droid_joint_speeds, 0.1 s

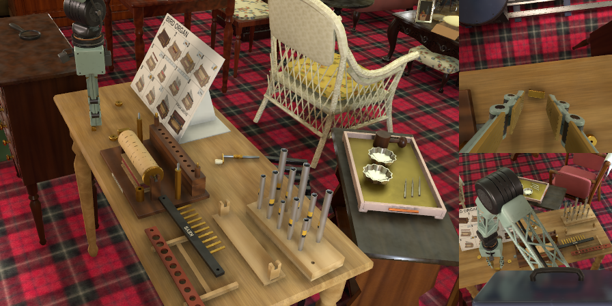R joints -29 46 114 1 20 -137, 648 342 834, 0 0 -100, 26 97 0, 46. Torso joints 154. Camera 295 -1013 1648, 44 69 -57, 86 -50 7

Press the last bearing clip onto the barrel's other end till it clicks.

[0.00, 0.10, 0.00, 0.00, -0.11, -0.01, 0.74, 0.000]
